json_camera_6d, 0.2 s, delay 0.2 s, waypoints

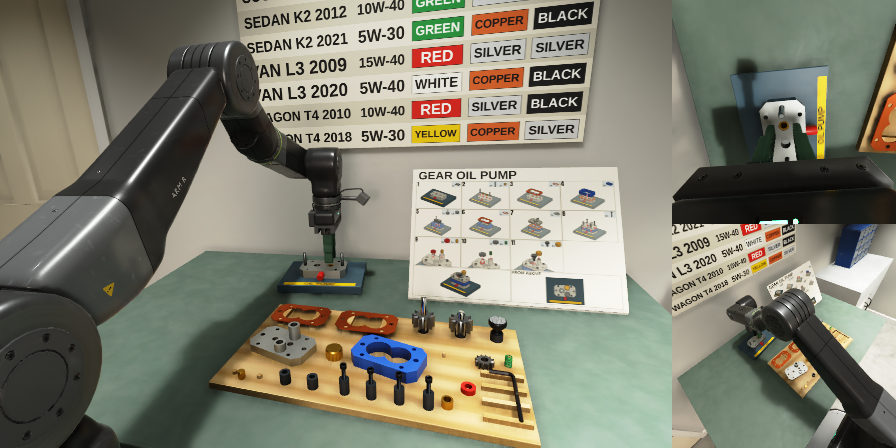R -14 77 952, 4 96 28, -16 28 -95, 25. Base. Camera 410, -5 -96 -28
{"arm": {"position": [-0.014, 0.077, 0.952], "rotation": [0.986, 0.002, -0.164, -0.158, 0.282, -0.946], "gripper": 0.025}, "base": [0.000, 0.000, 0.000]}

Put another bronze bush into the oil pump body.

{"arm": {"position": [0.001, 0.037, 0.889], "rotation": [0.986, -0.006, -0.167, -0.158, 0.286, -0.945], "gripper": 0.025}, "base": [0.000, 0.000, 0.000]}
